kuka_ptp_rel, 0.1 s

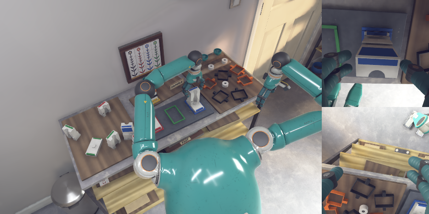R joints 138 119 -82 121 116 -108 -87, 342 -407 182, 1 0 -100, -53 85 -1, 99, tips 0 -59 145, 12 57 147, -12 57 147. L joints 138 26 -85 66 -68 91 -5, 522 -85 130, 1 0 -100, 28 -96 0, 73, tips 0 47 145, 12 -43 147, -12 -43 146. Torso joints 375. Base. Camera -364 192 1117, 64 -6 -77, -19 -98 -8

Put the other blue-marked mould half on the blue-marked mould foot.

R: GRIP(99.1)
L: PTP_REL {A1 0.18, A2 -0.03, A3 0.08, A4 -0.21, A5 0.11, A6 0.22, A7 -0.09}
L: GRIP(73.2)
